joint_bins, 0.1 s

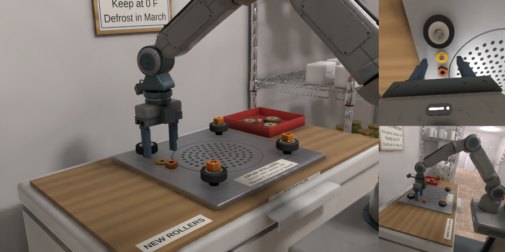R joints -5 38 13 91 -10 52 21, 606 132 61, 1 0 -100, 0 -100 0, 69. Torso joints 489. Camera -137 674 381, 73 -63 -27, -66 -75 -4

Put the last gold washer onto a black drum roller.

128 129 128 128 128 127 128 160 128
